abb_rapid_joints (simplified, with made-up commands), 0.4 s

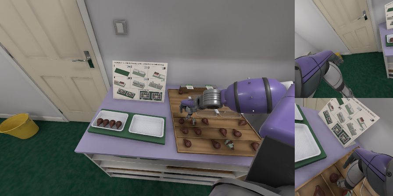R joints 93 103 -108 122 38 -35 62, 331 -446 874, -7 2 -100, 97 -25 -7, 24, tips 15 20 124, 15 74 126, 7 43 74, -10 40 66. L joints 24 69 50 114 79 -109 7, 349 471 1181, 0 0 -100, -100 0 0, 96, tips 15 12 123, 21 -106 124, 4 -106 125, -13 -107 122. Torso joints 464. Base. Head -34 42. Camera 140 -47 1358, 61 -42 -68, -56 -83 0
T_ROB_R: MoveAbsJ [92.9,103.4,-107.6,121.6,37.9,-35.1,62.4], v10, fine, tool0;
T_ROB_R: g_MoveTo 23.9;
T_ROB_R: Set_thumb [14.8,19.9,124.2];
T_ROB_R: Set_index [14.7,74.2,125.6];
T_ROB_R: Set_middle [6.5,43.4,73.8];
T_ROB_R: Set_ring [-9.8,40.5,66.0];
T_ROB_L: MoveAbsJ [24.5,68.6,49.9,113.6,78.6,-108.6,7.1], v10, fine, tool0;
T_ROB_L: g_MoveTo 96.0;
T_ROB_L: Set_thumb [15.0,12.0,123.1];
T_ROB_L: Set_index [21.1,-105.7,124.2];
T_ROB_L: Set_middle [4.0,-106.2,125.3];
T_ROB_L: Set_ring [-12.5,-106.9,121.5];
Set_torso [464.4];
Set_base [0.0,0.0,0.0];
Set_head [-34.4,42.5];

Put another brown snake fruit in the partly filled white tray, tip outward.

T_ROB_R: MoveAbsJ [92.4,99.0,-113.3,117.7,28.3,-31.8,72.0], v100, fine, tool0;
T_ROB_R: g_MoveTo 29.3;
T_ROB_R: Set_thumb [14.8,15.9,124.2];
T_ROB_R: Set_index [14.7,78.2,125.6];
T_ROB_R: Set_middle [6.5,43.5,74.0];
T_ROB_R: Set_ring [-9.8,40.7,65.5];
Set_head [-34.3,42.5];
